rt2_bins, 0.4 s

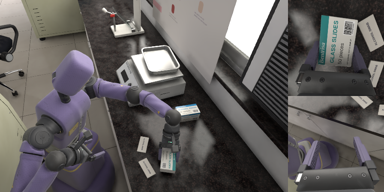R 306 -83 98, 19 79 -59, 96 -28 -7, 68. L 575 37 38, 16 -47 -87, -95 -32 0, 60. Camera 664 -377 819, -31 63 -71, 90 44 0

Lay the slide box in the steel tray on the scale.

0 128 128 128 128 128 128 0 105 131 199 129 128 178 43
